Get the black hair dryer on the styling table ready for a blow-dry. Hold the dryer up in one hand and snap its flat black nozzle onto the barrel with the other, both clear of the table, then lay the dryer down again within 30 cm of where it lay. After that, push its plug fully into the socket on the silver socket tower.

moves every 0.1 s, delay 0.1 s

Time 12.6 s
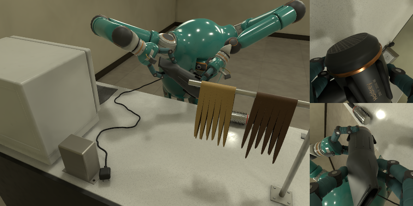C533 R514599466573563524440577479045t500470644i512532646m488531646e439569519 L546621468433562458493440421082t500549645i512446646m488455647e650554511

hold
hold
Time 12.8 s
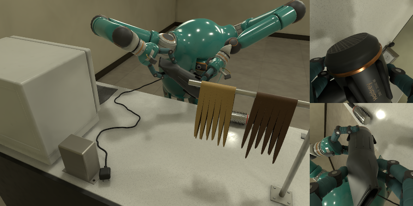C533 R514599466573563525440577479045t500470644i512532646m488531646e439569519 L546621468434562458493440421082t500549645i512446646m488455647e650554511

hold
R500500500
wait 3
R498497500t500524492i500480495m500481495
R497496500500501500500t500506499i500495499m500495499
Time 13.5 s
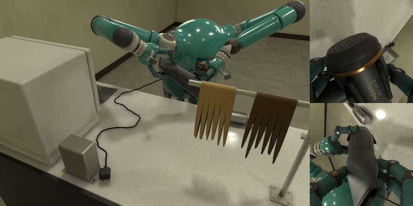C533 R514599466573563525440577479045t500470644i512532646m488531646e439569519 L546622468434562458493440421082t500549645i512446646m488455647e650554511

Rt500499500i500501500m500501500
R498497500t500498500i500502500m500502500
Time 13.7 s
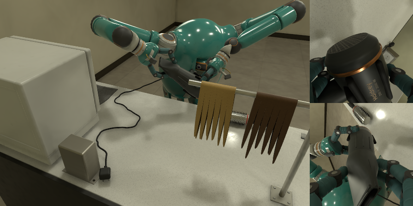C533 R514599466573563524440577479046t500469645i512533647m488531646e438569519 L546621468434562458493440421082t500550645i512446646m488455647e650554511

Rt500497500i500503500m500503500
R498498500t500494500i500505500m500505500 L501499500
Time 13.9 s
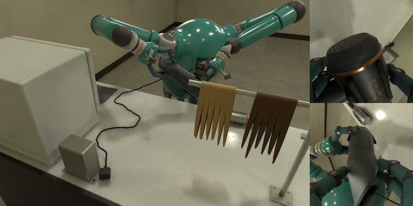C533 R514598466574563524440577479048t500468645i512534647m488532646e438569519 L546622468434562458493440421082t500549645i512446646m488455647e650555511

R494496500t500489500i500510500m500510500
R489491500 L501499501
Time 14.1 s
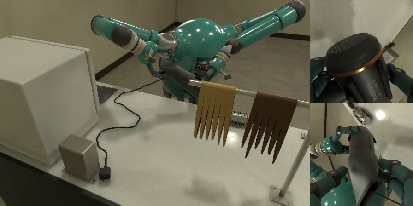C533 R513598466574563524440577479053t500466645i512536647m488534646e438569519 L546622467434562458493439421082t500549645i512446646m488455647e650555511

R483486501i500504500 L505500500500500500500
R477483501t500497501 L509502498500501499500
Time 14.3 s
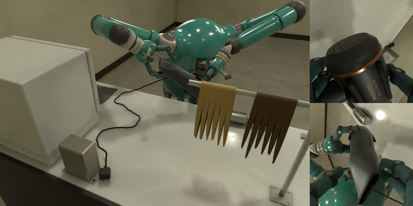C533 R511596466574563524440577479066t500459645i512543647m488541647e438569520 L546622467434562458493439421082t500549645i512446646m488455647e650555511

R473480501 L506505490501502495500
R471478501 L499506481500503491500e468477503
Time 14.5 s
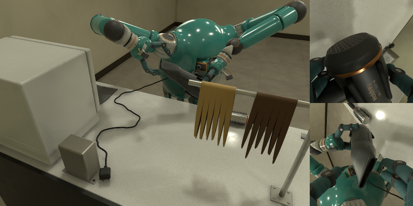C533 R506593466574563524440577479069t500457645i512544647m488543646e438569522 L548623467434563458492439421082t500549645i512446646m488455647e651554512

R474481501 L491506475499504488500e463485497
R480486500 L486506473499504487500e470505487
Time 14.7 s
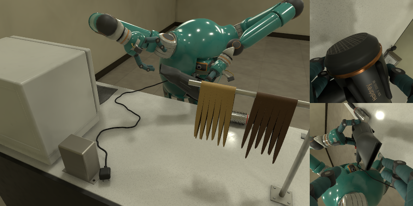C533 R500588466574563524440577479070t500456646i512543647m488543646e438568523 L548625463438567460486440421082t500549645i512446646m488455647e645549513

R485488500 L484507472500505486500e475522479
R487489500 L482509468500506484500e471530476
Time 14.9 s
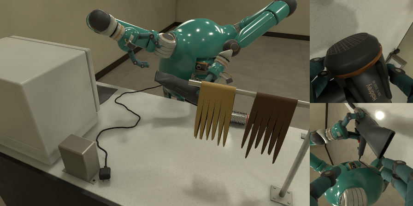C533 R495584466574563524440577480070t500456646i512543647m488543646e438568523 L545626457444573461477441423082t500549645i512446646m488455647e638550510

R489491500500499500500 L479510464499507482500
L477510463499507482500
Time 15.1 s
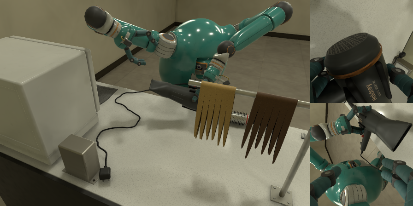C533 R492582466574563524440577480070t500456646i512543647m488543646e438568523 L542629450452579463467444424082t500549645i512446646m488455647e631556505

L478511464499506483500
L482514467499505486500
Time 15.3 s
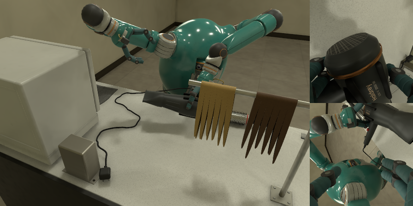C533 R491581466574563524440577479070t500456646i512543647m488543646e438568522 L537632442461585465455450426082t500549645i512446646m488455647e620563501

L484518472499504489500
L488520479499502493500
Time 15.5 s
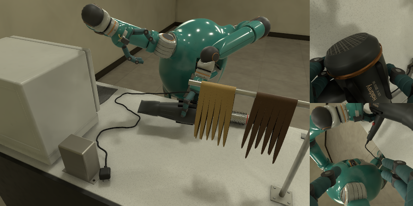C533 R491581466573563524440577479070t500456646i512543647m488543646e438568522 L533635435470589467446455429082t500549645i512446646m488455647e609570499

L491520485499501496500
L495517489
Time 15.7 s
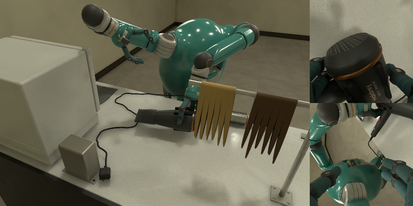C533 R491581466573563524440577479070t500456646i512543647m488543646e438568522 L530640431475591467442459430082t500549645i512446646m488455647e600577499

L496513492
L498509495
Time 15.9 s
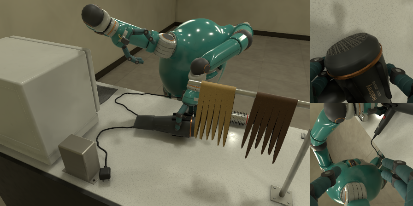C533 R491581466573563524440577479070t500456646i512543647m488543646e438568522 L528645428476591467441459430082t500549645i512446646m488455647e595582500

L499505498
hold
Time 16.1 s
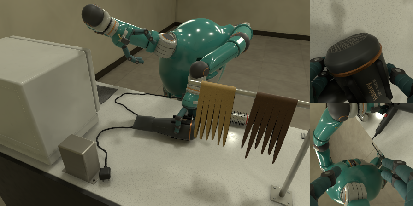C533 R491581466573563524440577479070t500456646i512543647m488543646e438568522 L528647427476591466441459431082t500549645i512446646m488455647e593585500

L500504500
Li500534497m500532494
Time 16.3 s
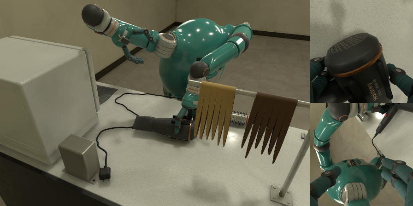C533 R491581466573563524440577479070t500456646i512543647m488543646e438568522 L527647427476591467441459430082t500550645i512446646m488455647e593585500

hold
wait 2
L500499500501500500500
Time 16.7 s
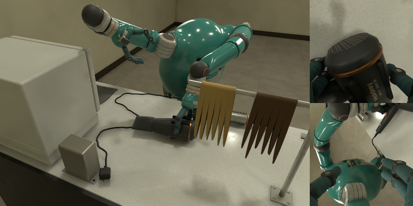C533 R491581466573563524440577479070t500456646i512543647m488543646e438568522 L527647427476591467441459430082t500550645i512447646m488455646e593585500

hold
hold
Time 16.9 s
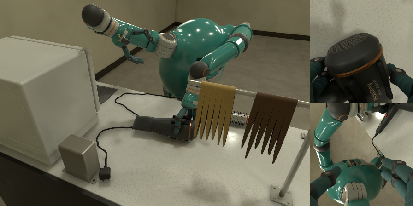C533 R491581466573563524440577479070t500456646i512543647m488543646e438568522 L527647427476591467441460430082t500550645i512447646m488455646e592586500

hold
hold
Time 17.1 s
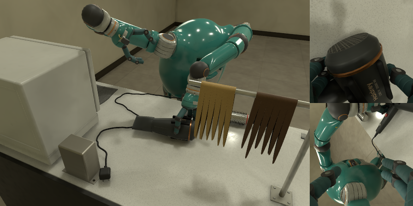C533 R491581466573563524440577479070t500456646i512543647m488543646e438568522 L527647427476591467441459430082t500550645i512447646m488455646e592586500

L500498500
hold
hold
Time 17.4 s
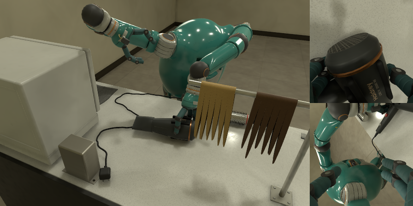C533 R491581466573563524440577479070t500456646i512543647m488543646e438568522 L527647427476591467441459430082t500550645i512447646m488455646e592586500

L500499501
L500498501
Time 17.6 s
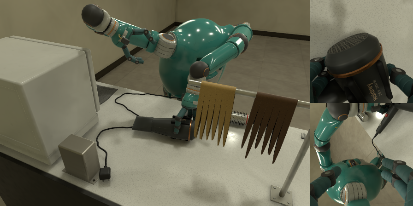C533 R491581466573563524440577479070t500456646i512543647m488543646e438568522 L527646427476591467441459430082t500550645i512447646m488455646e592586500

hold
hold
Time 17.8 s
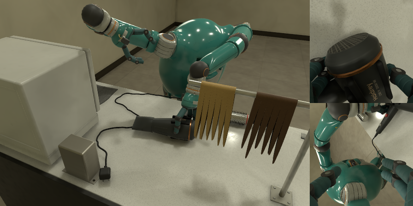C533 R491581466573563524440577479070t500456646i512543647m488543646e438568522 L527646427476591467441459430082t500550645i512447646m488455646e592585500

hold
R498501493498499502500m500499500 L500503500499500500500t500470496i500526499m500524497
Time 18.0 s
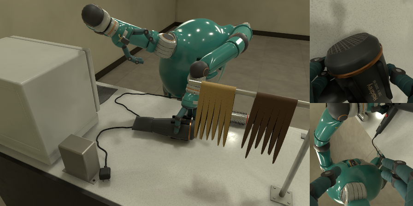C533 R491581466573563524440577479070t500456646i512543647m488543646e438568522 L527646427476591467441459430082t500550645i512447646m488455646e592585500

R495503484495499505500t500505500i500496500m500496500 L500506500t500490500i500509501m500508500
R492505473493498508500t500502500i500498500m500498500 L501505500t500501500i500499500m500499500
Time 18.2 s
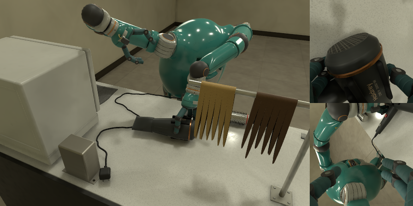C533 R490581465573564524439576478070t500456646i512543647m488543646e438568521 L527647427476591466441459430083t500550645i512446646m488455646e592585500

R490507465491496510500t500506499i500495500m500495500 Lt500501500i500498500m500497500
R488510456488495513500t500499500i500499500m500501500 Lt500501500i500496500m500496500
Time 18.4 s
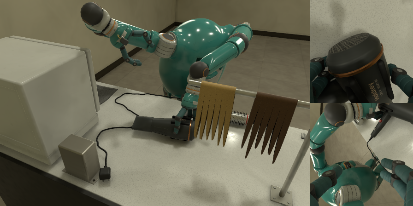C533 R489582460568570522436572473065t500458646i512541647m488541646e439569516 L527647427476591466441459430085t500553645i512447646m488455646e592585500

R486513451486495515500m500501500 L501502501t500502500i500495500m500495500
R485516450487495515500i500501500 L502494504t500507500i500492500m500488500
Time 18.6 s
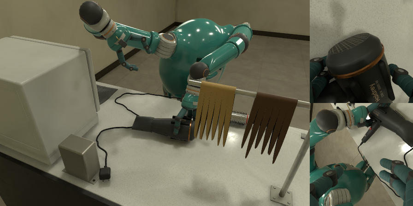C533 R486584450561577518430563465062t500460645i512540647m488539646e441571507 L527647427476591466441459430089t500554645i512445646m488453646e593586500

R485519450487494515500t500499500 L504484507t500507500i500496500m500490500
R486522450488494516500i500501500 L508473510t500504501i500501500
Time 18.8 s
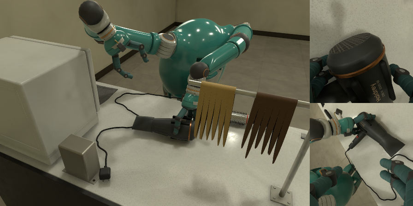C533 R482588439551585512426551457065t500458646i512540647m488541646e445573498 L528647427476591466441459430096t500557645i512441646m488449647e594584500

R487524451488494516500 L513466514t500500501
R489526452489493516500 L519464519
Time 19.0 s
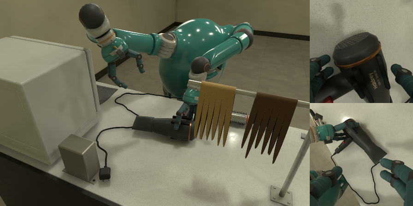C533 R478593428540591507423538449066t500458646i512540647m488541646e449575490 L529641429476591466441459431103t500561645i512440646m488443647e598579500

R490529453490493516500 L523464523
R491531454490494516500 L525471522t500499500
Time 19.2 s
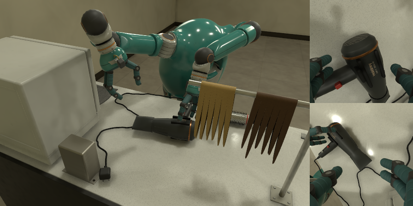C533 R475598418530595502422525443066t500458646i512541647m488541646e453577483 L533633433476591466441458431102t500560646i512441646m488442647e605570500

R490532454490494515500e519505480 L524480519
R490535455491494515500 L519486515
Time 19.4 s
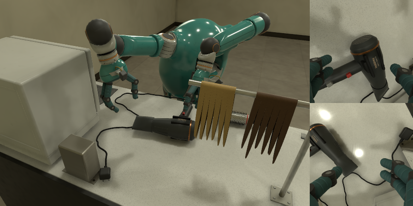C533 R473605408519598497423513438066t500458646i512541647m488541646e458579478 L539626438476591466441458431101t500560646i512441646m488442647e612563502

R491536456492494515500 L514490511
R491535460493494514500 L507495506
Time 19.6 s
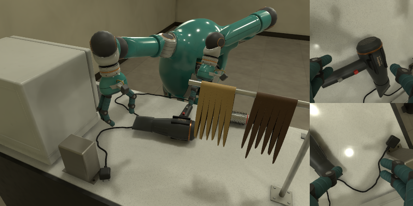C533 R471613399508599492425501434066t500458646i512541647m488541646e462581473 L543623441476591466441458431101t500559646i512441646m488442647e618559503

R492533463494495513500
R493529468495496512500 L500500500
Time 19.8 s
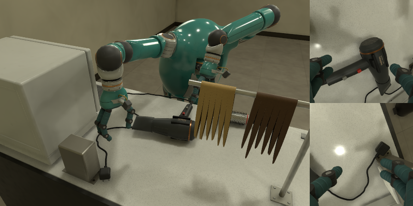C533 R469620390498599488429490431066t500458646i512541647m488541646e468583469 L545622443476591466441458431101t500559646i512441646m488442647e620557504

R494524474495496510500
R496518480496497507500
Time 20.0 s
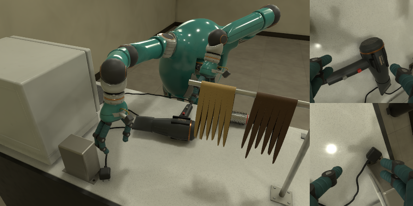C533 R467627383490598485432482429066t500458646i512541647m488541646e473586465 L545622443476591466441459431101t500559646i512441646m488442647e620557504

R497513486497498505500
R498506492
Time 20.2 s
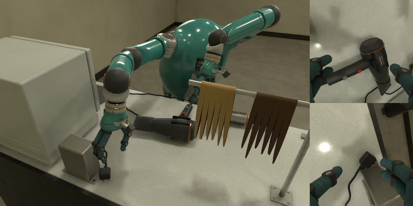C533 R466631378485597482435477428066t500458646i512541647m488541646e477588463 L545622443476591466441459431101t500559646i512441646m488442647e620557504

hold
hold
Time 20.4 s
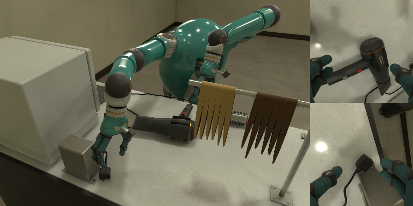C533 R465633377483597481436474427066t500458646i512541647m488541646e478588462 L545622443476591466441459431101t500559646i512441646m488442647e620557504

hold
R498506500t500503500i500497500m500497500
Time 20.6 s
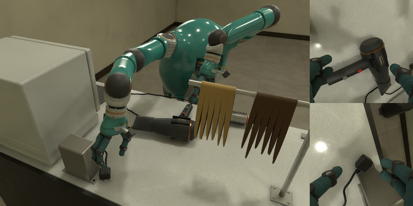C533 R465632376483597480436474428066t500458646i512541647m488541646e479588462 L545622443476591466441459431101t500559646i512441646m488442647e620557504

R495512500500499500500t500506499i500496500m500496500
R492518500t500503500i500498500m500498500
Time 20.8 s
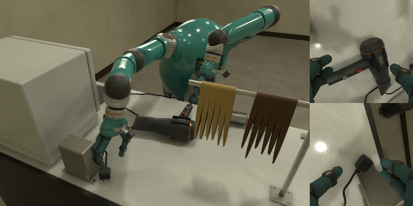C533 R464634376483597480436474427063t500459646i512540647m488540646e478589462 L545622443476591466441459431101t500559646i512441646m488442647e620557504

R491522499500499500500t500507499i500494499m500494499
R491524498500499500500t500499500i500500499m500500501
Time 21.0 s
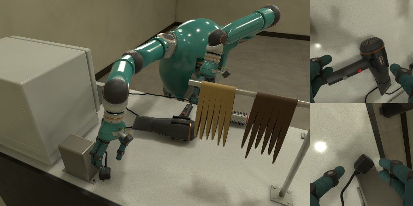C533 R463638376483597480437474427059t500462645i512538647m488538646e477590462 L545622443476591466441459431101t500559646i512441646m488442647e620557504

R493523498500499500500i500501500m500501500
R495520497
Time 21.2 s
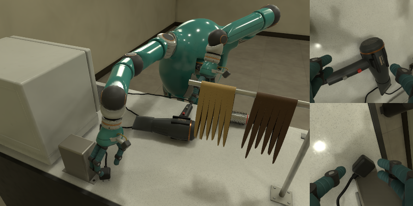C533 R461644376483597480438474426056t500463645i512536646m488537647e477593462 L545622443476591466441459431101t500559646i512441646m488442647e620557504

R497516497m500501500
R498511498
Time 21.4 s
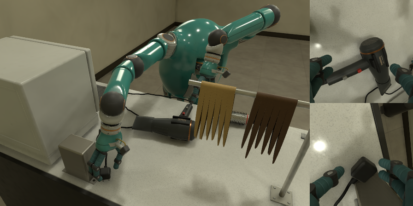C533 R460648375483597480438474426059t500461645i512538646m488538646e477595461 L545622443476591466441459431101t500559646i512441646m488442647e620557504

R499507499
R502503501
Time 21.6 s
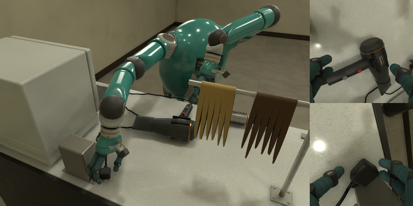C533 R459650375483597480438474426060t500461645i512538646m488538647e478596461 L545622443476591466441459431101t500559646i512441646m488442647e620557504

R506501504
R509500508
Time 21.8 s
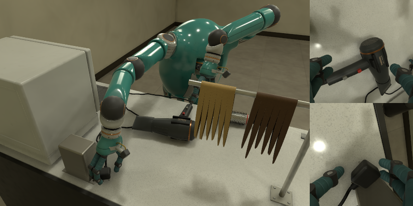C533 R460650375483597480438474426060t500461645i512538646m488538647e478597461 L545622443476591466441459431101t500559646i512441646m488442647e620557504

R513499510
R517499513
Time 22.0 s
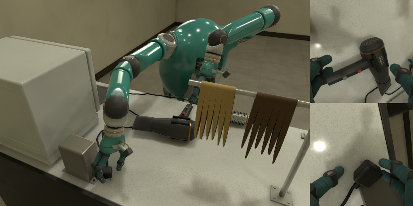C533 R462650377483597480438474426060t500461645i512538646m488538647e474597463 L545622443476591466441459431101t500559646i512441646m488442647e620557504

R519499515
R519500516501500500500
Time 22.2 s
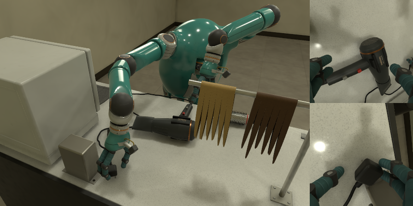C533 R467650380483596480438474426060t500461645i512538646m488538647e469596466 L545622443476591466441459431101t500559646i512441646m488442647e620557504

R520499515
R518499514
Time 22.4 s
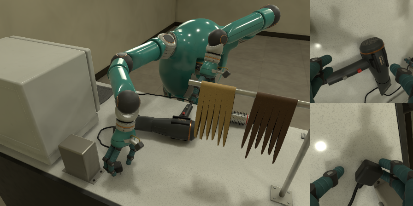C533 R471650383483597480438474426060t500461645i512538646m488538647e466595468 L545622443476591466441459431101t500559646i512441646m488442647e620557504

R515499512
R512500510
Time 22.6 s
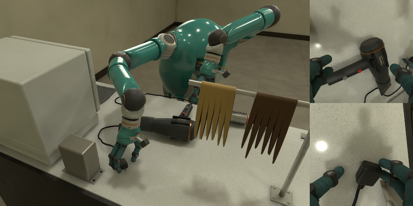C533 R474650386483597480438474426060t500461645i512538646m488538647e464594470 L545622443476591466441459431101t500559646i512441646m488442647e620557504

R509500507
R505500504
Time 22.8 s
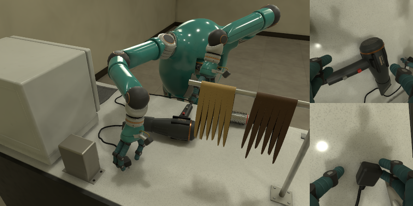C533 R477650388483597480438474426060t500461645i512538646m488538647e463594471 L545622443476591466441459431101t500559646i512441646m488442647e620557504

hold
hold
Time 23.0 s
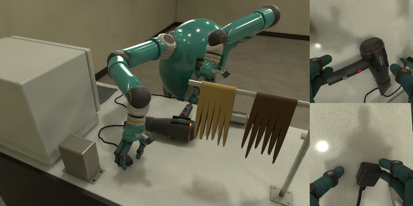C533 R478650389483597480438474426060t500461645i512538646m488538647e462594471 L545622443476591466441459431101t500559646i512441646m488442647e620557504

hold
R497498498503504501500t500505500i500495500m500495500
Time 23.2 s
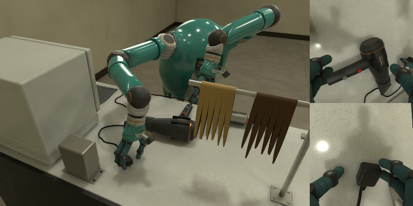C533 R478650389483597480438474426060t500461645i512538646m488538647e462594471 L545622443476591466441459431101t500559646i512441646m488442647e620557504

R494495496507508501500
R493495496510511501500t500505500i500495500m500495500
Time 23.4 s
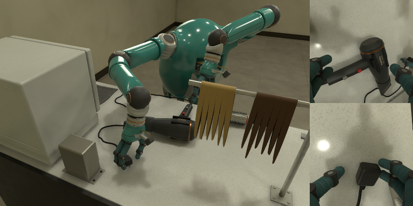C533 R477649389482597484435476428056t500463645i512536647m488536647e463594470 L545622443476591466441459431101t500559646i512441646m488442647e620557504

R494497497511513502500t500505500i500495500m500495500
R497498497511513502500t500505500i500495500m500495500
